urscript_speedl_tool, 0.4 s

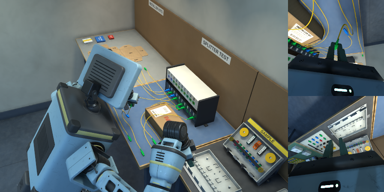R 196 877 698, 38 92 5, -11 -1 99, 19. L -75 997 1225, 13 90 42, -95 0 30, 11. Base. Camera 1149, 0 61 80, 100 0 0

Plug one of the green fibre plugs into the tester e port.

speedl(in_tool([0.000, 0.000, 0.000, 0.00, 0.00, 0.00]), a=5) # right
rq_move(210) # right
speedl(in_tool([0.118, -0.195, -0.064, 0.29, -0.01, 0.59]), a=5) # left
rq_move(255) # left
set_base([0.000, 0.000, 0.000])
